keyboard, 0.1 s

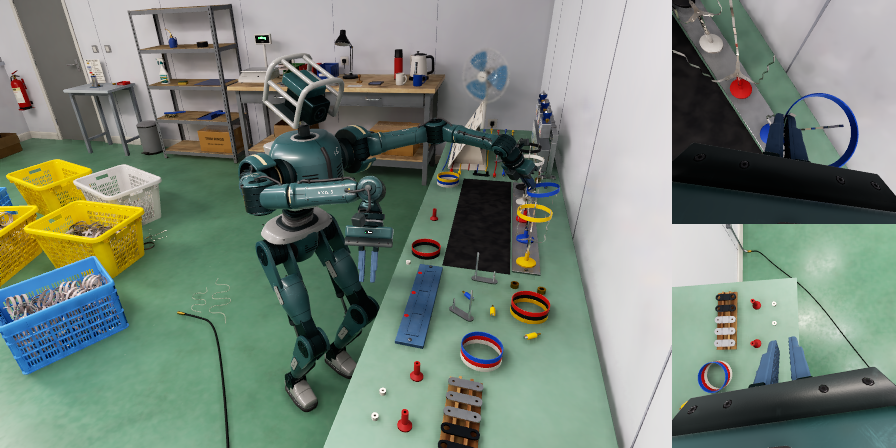R 39 612 867, -10 87 -49, -99 -2 16, 15. L 662 666 1463, 60 78 15, 42 -15 -89, 4. Base. Camera 887, -3 47 88, 100 6 0

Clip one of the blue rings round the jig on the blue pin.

L> a1 r1 w1 i1 j3 x4
